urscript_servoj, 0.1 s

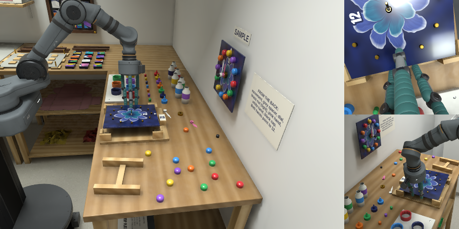R joints -47 36 33 92 -39 70 63, 557 101 41, 0 -29 -96, -87 -48 14, 41. Torso joints 643. Camera 551 -884 591, 18 83 -52, 98 -17 6
servoj([-0.8190, 0.6320, 0.5768, 1.6121, -0.6784, 1.2151, 1.0924])
rq_move(173)
set_torso([0.643])

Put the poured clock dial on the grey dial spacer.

servoj([-0.8226, 0.6312, 0.5828, 1.6132, -0.6855, 1.2133, 1.1030])
rq_move(189)
